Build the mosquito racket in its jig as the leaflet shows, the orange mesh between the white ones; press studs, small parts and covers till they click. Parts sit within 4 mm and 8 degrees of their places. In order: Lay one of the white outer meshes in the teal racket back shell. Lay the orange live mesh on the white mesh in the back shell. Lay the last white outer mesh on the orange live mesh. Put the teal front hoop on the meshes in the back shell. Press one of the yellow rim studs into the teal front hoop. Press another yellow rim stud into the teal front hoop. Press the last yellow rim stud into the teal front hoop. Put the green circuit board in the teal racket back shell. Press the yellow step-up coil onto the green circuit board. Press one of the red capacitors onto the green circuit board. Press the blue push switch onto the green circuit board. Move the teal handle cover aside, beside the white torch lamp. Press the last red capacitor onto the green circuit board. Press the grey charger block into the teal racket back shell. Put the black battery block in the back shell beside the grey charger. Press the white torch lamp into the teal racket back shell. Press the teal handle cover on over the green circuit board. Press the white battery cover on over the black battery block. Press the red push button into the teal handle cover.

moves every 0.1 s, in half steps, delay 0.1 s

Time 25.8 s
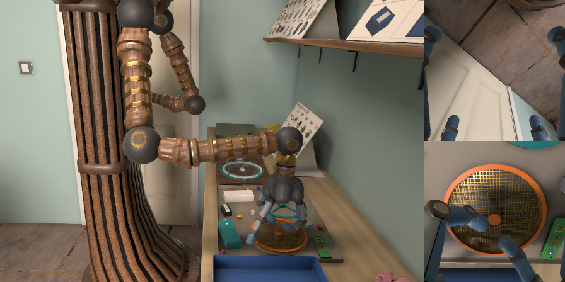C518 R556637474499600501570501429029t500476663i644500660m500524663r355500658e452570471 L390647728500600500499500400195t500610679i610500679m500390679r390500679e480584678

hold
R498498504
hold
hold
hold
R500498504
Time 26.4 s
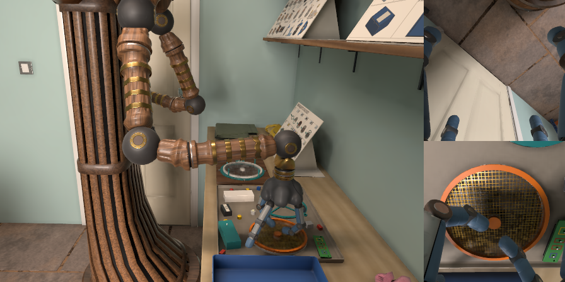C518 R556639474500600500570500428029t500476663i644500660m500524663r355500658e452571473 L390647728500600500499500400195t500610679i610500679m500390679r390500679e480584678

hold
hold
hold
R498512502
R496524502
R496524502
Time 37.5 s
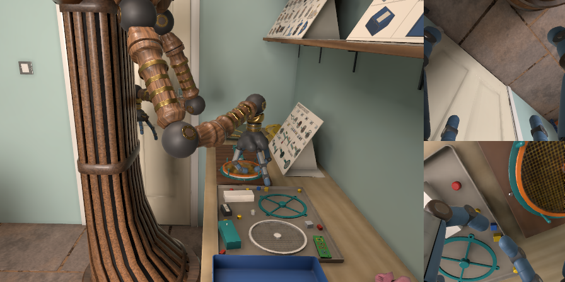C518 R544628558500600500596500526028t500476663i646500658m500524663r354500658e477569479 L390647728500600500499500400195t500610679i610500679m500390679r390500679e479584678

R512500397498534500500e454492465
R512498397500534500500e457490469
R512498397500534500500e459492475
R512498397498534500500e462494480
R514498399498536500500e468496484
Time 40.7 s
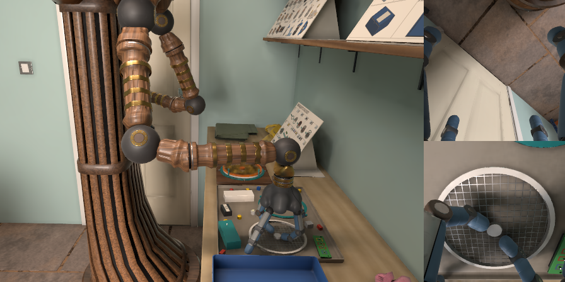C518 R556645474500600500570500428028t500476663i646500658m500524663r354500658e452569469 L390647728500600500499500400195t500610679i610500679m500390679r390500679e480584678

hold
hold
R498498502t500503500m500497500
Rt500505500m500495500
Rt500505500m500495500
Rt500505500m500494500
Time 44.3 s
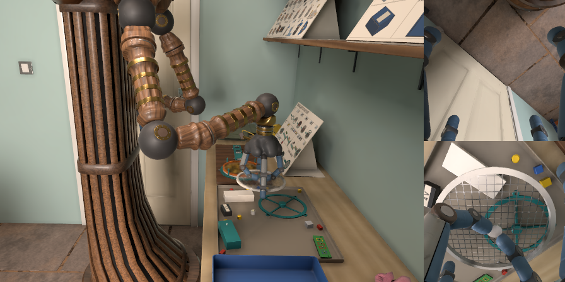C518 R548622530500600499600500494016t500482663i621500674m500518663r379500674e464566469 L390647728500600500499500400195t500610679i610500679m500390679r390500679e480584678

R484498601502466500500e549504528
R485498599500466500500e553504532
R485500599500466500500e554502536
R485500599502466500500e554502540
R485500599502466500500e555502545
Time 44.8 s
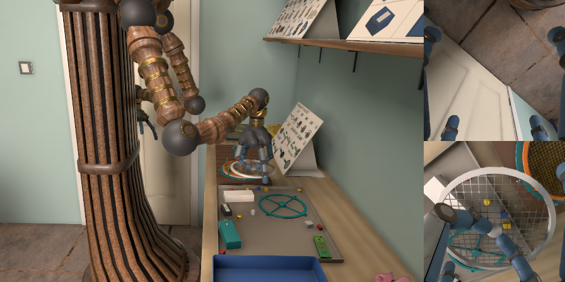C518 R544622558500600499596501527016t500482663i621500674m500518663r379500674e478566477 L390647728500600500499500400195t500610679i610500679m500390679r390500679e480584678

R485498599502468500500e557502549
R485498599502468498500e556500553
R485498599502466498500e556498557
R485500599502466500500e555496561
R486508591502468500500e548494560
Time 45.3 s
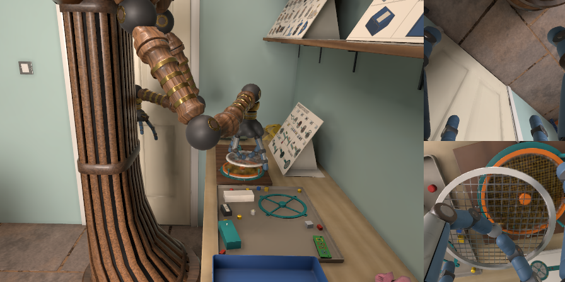C518 R541622585499600499583501556016t500482663i621500674m500518663r379500674e495566491 L390647728500600500499500400195t500610679i610500679m500390679r390500679e480584678

R487518577502472498500e536496552
R493524547502482498500
R496528518502492498500
R498518502
hold
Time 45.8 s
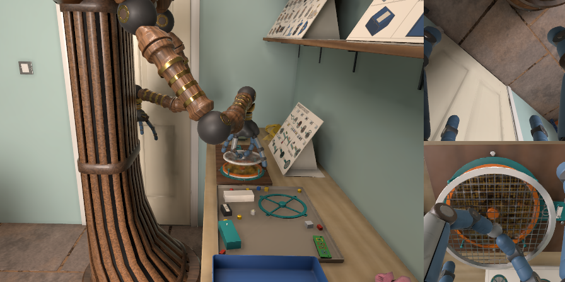C518 R539628600500600499571501570016t500482663i621500674m500518663r379500674e503566503 L390647729500600500499500400195t500610679i610500679m500390679r390500679e480584678

hold
hold
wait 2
R498500496
hold
hold
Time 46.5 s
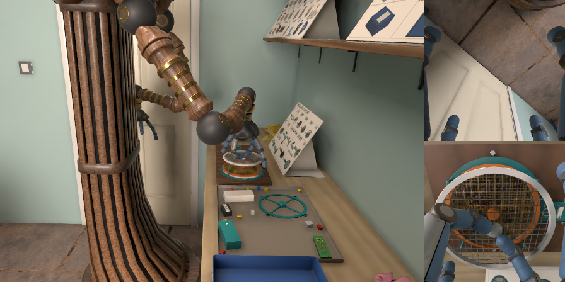C518 R539628600500600500571500570016t500482663i621500674m500518663r379500674e502566503 L390647729500600500499500400195t500610679i610500679m500390679r390500679e480584678

hold
R496504498
R496510498500498500500
R498512498
R498512498
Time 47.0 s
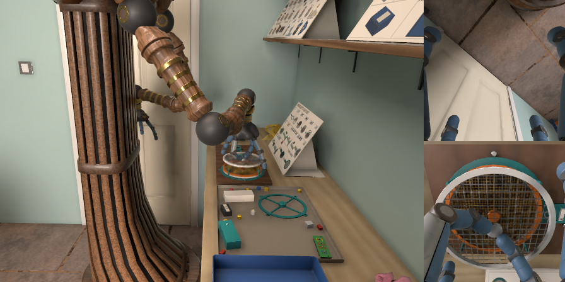C518 R538630600500600500571500571016t500482663i621500674m500518663r379500674e502566502 L390647729500600500499500400195t500610679i610500679m500390679r390500679e480584678

R498518498
R498526496
R498528496
R498526498
R498520498
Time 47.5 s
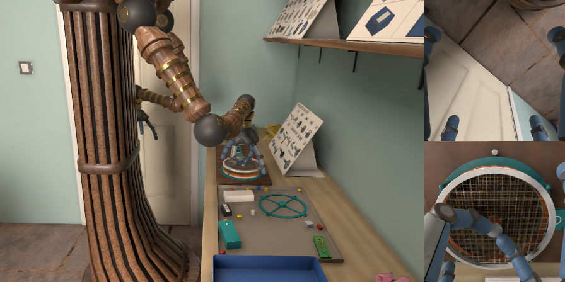C518 R538636599500600500571500571016t500482663i621500674m500518663r379500674e500568503 L390647729500600500499500400195t500610679i610500679m500390679r390500679e480584678

R498510500
R498502500
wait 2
Rt500501499m501497498
Rt500499500m500499500
Rm500501500
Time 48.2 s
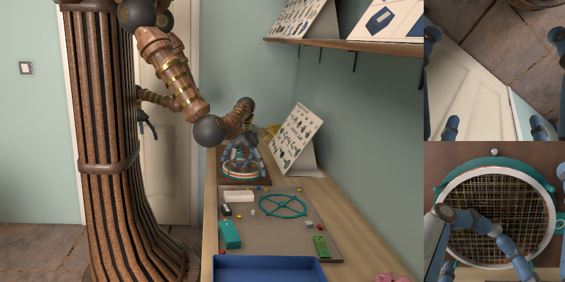C518 R538639600500600500571500571016t500482663i621500674m500518663r379500674e499569503 L390647729500600500499500400195t500610679i610500679m500390679r390500679e480584678

Rt500498500m500502500
Rt500497500i503500498m500504500r497500498
Rt500496500i513500492m500505500r487500492
Ri519500488r481500488
Rt500498500i517500489r482500488
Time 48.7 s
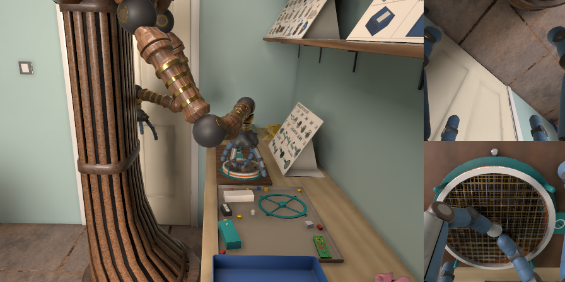C518 R538639600500600500571500571023t500479663i624500672m500521663r375500672e499569503 L390647729500600500499500400195t500610679i610500679m500390679r390500679e480584678

R498500498i513500491r488500491
Ri507500494r493500494
R498490498i505500496
R498474498
R504460484r499500499e512486485
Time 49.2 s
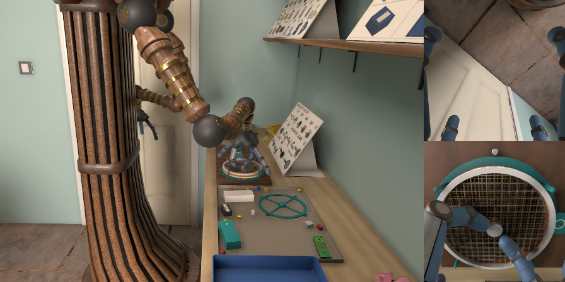C518 R538638599500600500571500571027t500477663i644500659m500523663r356500659e499568503 L390647729500600500499500400195t500610679i610500679m500390679r390500679e480584678

R514452461500502500500r499500499
R526460434t500497500m500503500
R532480415500504500500
R535494405
R537498404500504502500e483476438
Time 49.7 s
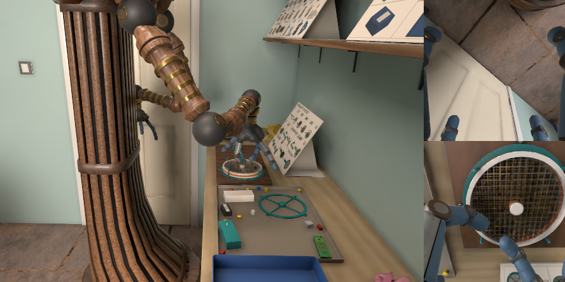C518 R544629587500600500572500569031t500475663i646500658m500525663r354500657e499564493 L390647729500600500499500400195t500610679i610500679m500390679r390500679e480584678

R539498404
R539498404500504500500
R537498404
R537498404498504500500
R537498404498504500500
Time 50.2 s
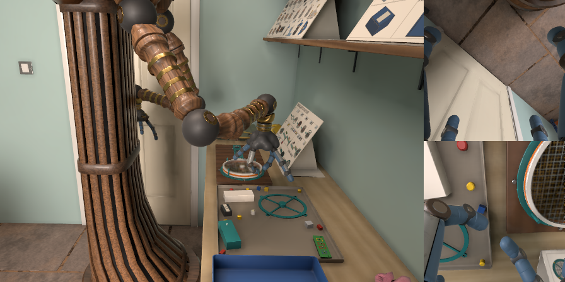C518 R555628560500600501574500567033t500474663i646500658m500526663r354500657e492558477 L390647728500600500499500400195t500610679i610500679m500390679r390500679e479584678

R537500406500504500500e484472460
R539500406500504500500e488472462
R539502406e488476466
R532516415498504500500e489486477
R526538432
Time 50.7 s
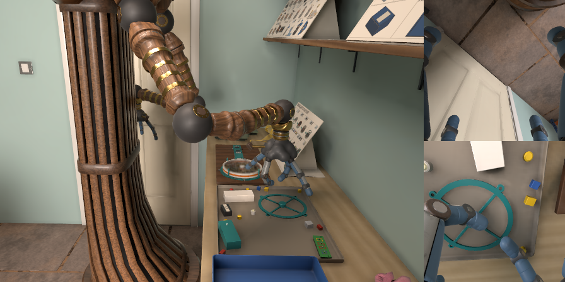C518 R566629534500600500576500565033t500474663i646500658m500526663r354500657e487552466 L390647728500600500499500400195t500610679i610500679m500390679r390500679e479584678

R515548455
R506542483500502498500
R500528500
R498512504
hold
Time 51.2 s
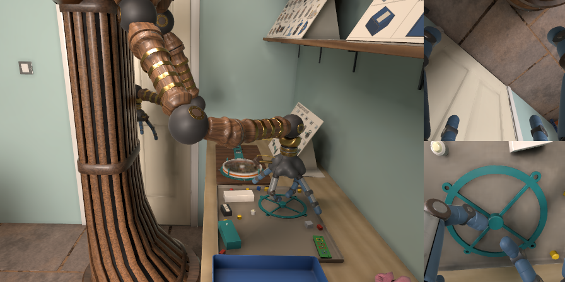C518 R570639524499600500577500563033t500474663i646500658m500526663r354500657e485553466 L390647728500600500499500400195t500610679i610500679m500390679r390500679e479584678

R498498500
hold
R498506500
R498518502
R498524502
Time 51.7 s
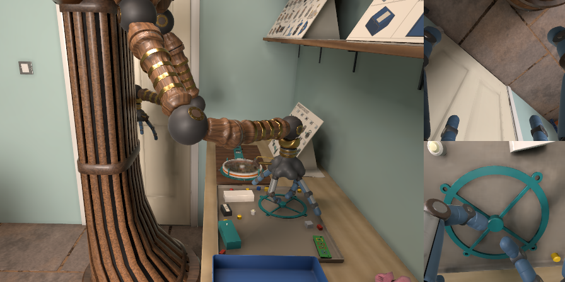C518 R570641524500600500578500563033t500474663i646500658m500526663r354500657e485553466 L390647728500600500499500400195t500610679i610500679m500390679r390500679e480584678

R498522502
R498514502
hold
hold
Rt500503500m500497500
Rt500505500m500495500
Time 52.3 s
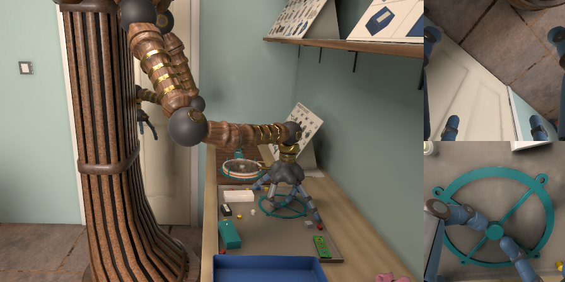C518 R570645524500600500578500563033t500474663i646500658m500526663r354500657e485555467 L390647728500600500499500400195t500610679i610500679m500390679r390500679e480584678

Rt500505500m500495500
Rt500505500m500494500
Rt500503500m500494500
Rt500502498i499500501m500497497r501500501
Rt500503497i493500505m500495495r506500505
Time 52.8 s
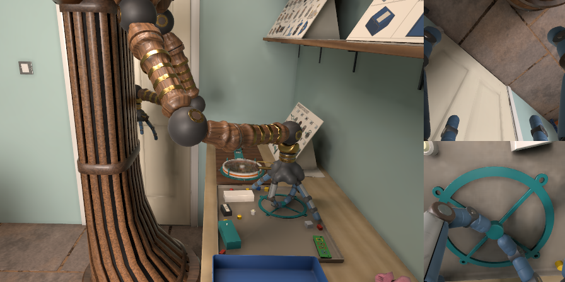C518 R570645524500600500577500563022t500479664i646500658m500521665r354500657e484555467 L390647728500600500499500400195t500610679i610500679m500390679r390500679e480584678

Ri493500506r508500506
Rt500505498i492500506m500494497r508500506
Ri492500506r508500506
Ri492500506r507500505
Rt500504497i492500505r507500505
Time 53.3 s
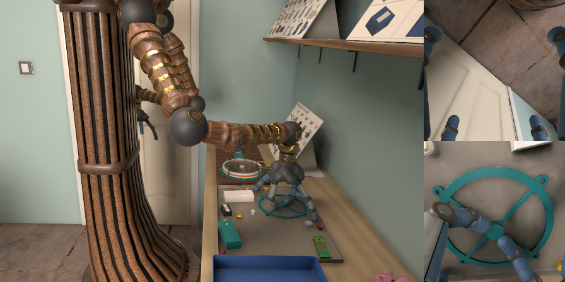C518 R570645524500600500577500563021t500480663i635500666m500521663r364500665e484555467 L390647728500600500499500400195t500610679i610500679m500390679r390500679e480584678

Ri492500505r508500505
R498496500i492500505r507500504
R498492500i492500505r507500504
R498486500
R498482500i496500502r504500503
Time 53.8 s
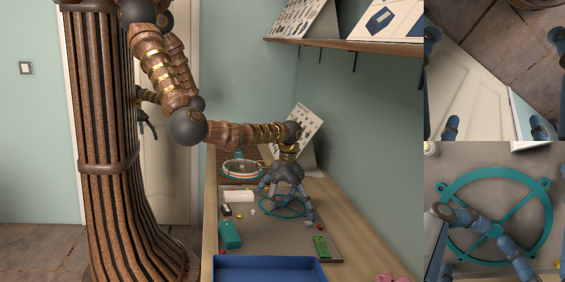C518 R570644524500600500577500563020t500480663i624500673m500520663r375500672e484555467 L390647728500600500499500400195t500610679i610500679m500390679r390500679e480584678

R498474500r504500503
R498470502e509486491
R500480500
R500492500
hold
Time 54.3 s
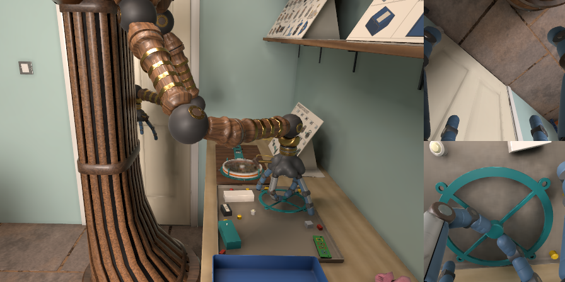C518 R570639524500600500578500563020t500480663i621500674m500520663r379500675e485553465 L390647728500600500499500400195t500610679i610500679m500390679r390500679e480584678

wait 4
R498498502
hold
hold
hold
R498468502
R495438509
R482432536500498500500
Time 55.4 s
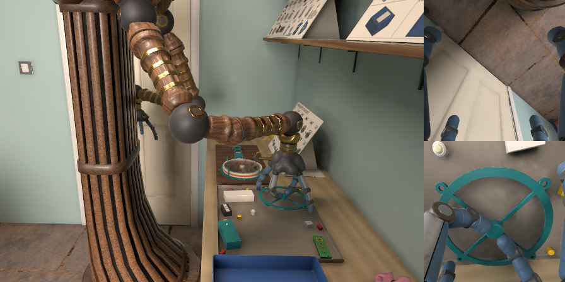C518 R570634525500600500578500563020t500480663i621500674m500520663r379500675e485552465 L390647728500600500499500400195t500610679i610500679m500390679r390500679e479584678

R468444567
R462466586e524506523
R459488598500498502500
R458498602500496502500
R456500602
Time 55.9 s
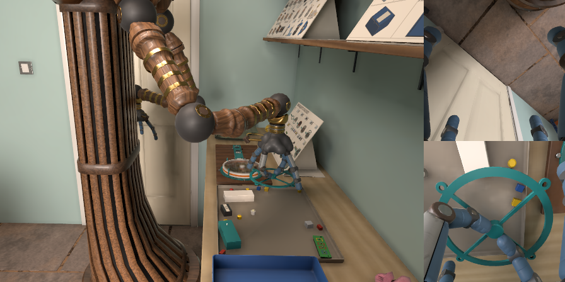C518 R561624546500600500576500565020t500480663i621500674m500520663r379500675e489552468 L390647728500600500499500400195t500610679i610500679m500390679r390500679e480584678

R456500600500498500500
R454500599
R456500600500498500500e528520556
R456498600502496500500e530518558
R456498602e527520563
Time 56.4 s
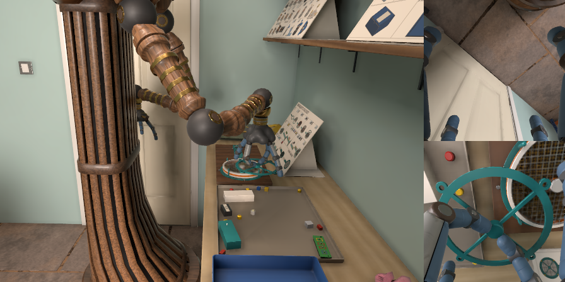C518 R550624573500600499575501566020t500480663i621500674m500520663r379500675e496559482 L390647728500600500499500400195t500610679i610500679m500390679r390500679e480584678

R456500600500498500500e527522567
R459508592500498500500e523520567
R464516583502498498500
R476524552502498498500m502495497
R488530521
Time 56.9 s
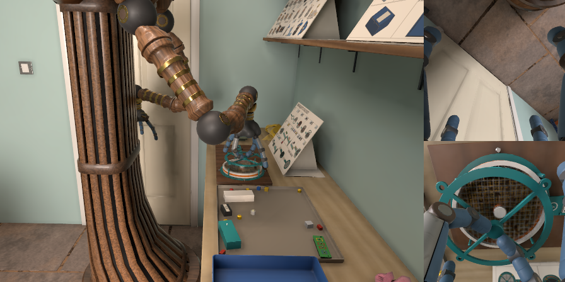C518 R539627598500600500574500568020t500480663i621500674m500520663r379500675e503565500 L390647729500600500499500400195t500610679i610500679m500390679r390500679e480584678

R496520502
hold
hold
hold
hold
hold
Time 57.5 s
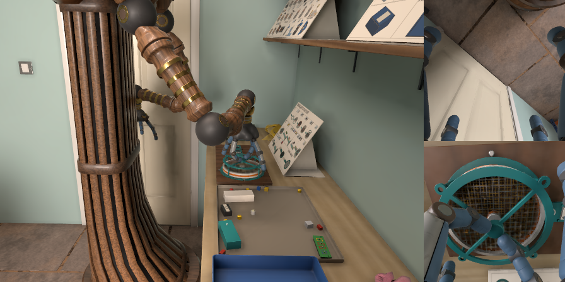C518 R538631600500600500574500568020t500480663i621500674m501520663r379500675e502567502 L390647729500600500499500400195t500610679i610500679m500390679r390500679e480584678

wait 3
R498502496500504500500
R498506496500506500500
R498510498
R500510498
R500506498
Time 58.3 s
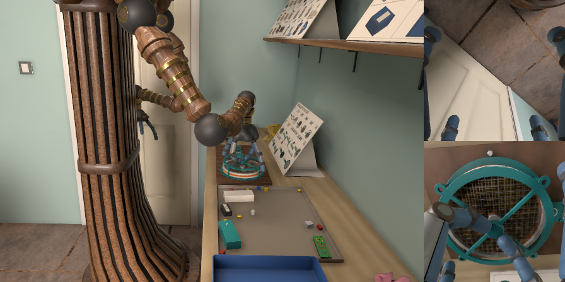C518 R538632599500600500575500566020t500480663i621500674m501520663r379500675e501567502 L390647729500600500499500400195t500610679i610500679m500390679r390500679e480584678

R498502498m500494496
R496506498
R498512500
R498512500
R498508498
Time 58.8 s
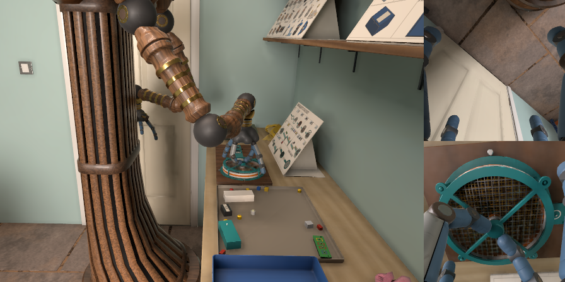C518 R539635599500600500575500566020t500480663i621500674m501520663r379500675e500568503 L390647729500600500499500400195t500610679i610500679m500390679r390500679e480584678

R498504498
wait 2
Rt500503498m500496497
Rt500501499m500498499
Rt500499500m500501500
Rt500498500
Rt500497500m500503500
Rt500496500i504500498m500504500r495500498
Rt500496500i514500491m500504500r486500491
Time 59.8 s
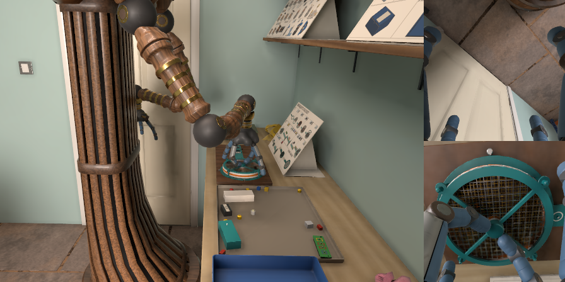C518 R539636599500600500575500566023t500478663i621500674m501521663r379500675e500568503 L390647729500600500499500400195t500610679i610500679m500390679r390500679e480584678

Ri516500490r484500490
R498496498t500499500i516500489r483500488
R496482496i512500491m499501500r488500490
R497468488i508500493r493500493
R495464459500496500500i505500495r495500496
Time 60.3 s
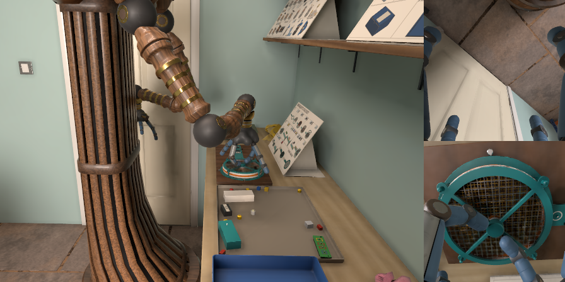C518 R539634599500600500575500566031t500475663i640500662m501525663r359500662e500568502 L390647729500600500499500400195t500610679i610500679m500390679r390500679e480584678

R490470426500492500500t500503500i503500497m500497500e487478434
R487482404500488500500t500505500m500495500e475472415
R486494394500486502500t500505500m500495500e466470410
R486500392500486502500t500502499i499500501m500496498r502500502e462466411
R486500392498486502500t500501500i501500500m500498500r500500499
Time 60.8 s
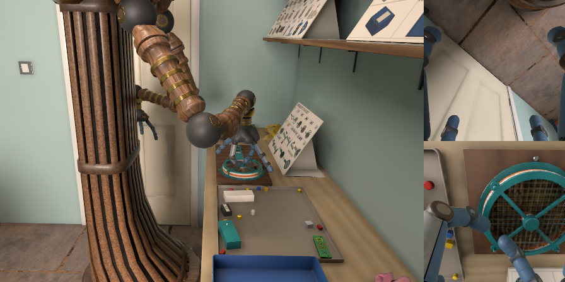C518 R536628580501600501569499572023t500479663i645500657m500522663r354500658e494562484 L390647728500600500499500400195t500610679i610500679m500390679r390500679e479584678

R486500392498486502500m500499500
R486500392500486502500r499500499
R486498392500484502500r495500496
R486498394500484502500r495500496
R488498394498486500500r498500498
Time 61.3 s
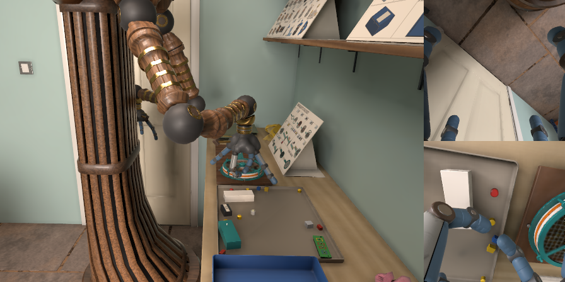C518 R533628550500600500558499581020t500480663i647500657m500520663r356500660e480550460 L390647728500600500499500400195t500610679i610500679m500390679r390500679e479584678

R488498396500486500500
R486500396500486502500r500500499
R486500394500486502500
R488500394500486500500r496500496
R487504398500486500500
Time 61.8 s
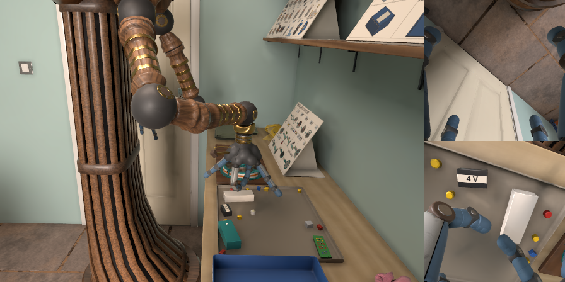C518 R530629521500600500546500589020t500480663i646500657m500520663r358500661e464535443 L390647728500600500499500400195t500610679i610500679m500390679r390500679e480584678

R488524412498488500500r495500496
R492544433498488500500r495500496
R496548463
R497538490500498500500r499500499
R498520502
